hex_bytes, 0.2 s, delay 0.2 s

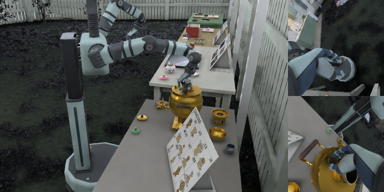R 245 637 1378, 30 95 -14, -87 33 37, 19, tips 12 24 104, 19 57 105, 4 55 105, -8 35 47. L -95 535 2101, 13 99 2, 97 -13 21, 35, tips 13 -15 104, 20 -63 105, 6 -63 106, -8 -33 55. Base. Camera 1611, 0 44 90, 100 0 0

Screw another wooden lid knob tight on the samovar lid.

800800800800800800BB47FA7938208098578107FE84F8178008008008008008008008008008F8800800800800800800800800800800800800800800800
